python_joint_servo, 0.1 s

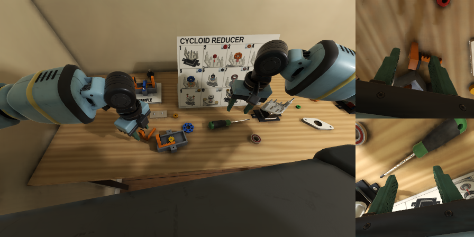R joints 109 61 -79 115 87 -94 74, 460 -302 90, 0 0 -100, 35 94 0, 56. L joints 117 30 -95 112 87 -85 -44, 438 94 54, -1 1 -100, 80 -60 -1, 46. Torso joints 375. Base. Camera 196 -12 465, 56 -9 -82, -16 -99 0
right.servo_j([1.910, 1.071, -1.383, 2.012, 1.514, -1.638, 1.284])
right.gripper.move(0.056)
left.servo_j([2.048, 0.522, -1.664, 1.963, 1.511, -1.488, -0.765])
left.gripper.move(0.046)
torso.move(0.375)
base.move(0.000, 0.000, 0.000)

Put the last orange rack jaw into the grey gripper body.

right.servo_j([1.909, 1.072, -1.384, 2.012, 1.514, -1.637, 1.283])
left.servo_j([2.027, 0.522, -1.672, 1.959, 1.488, -1.476, -0.766])
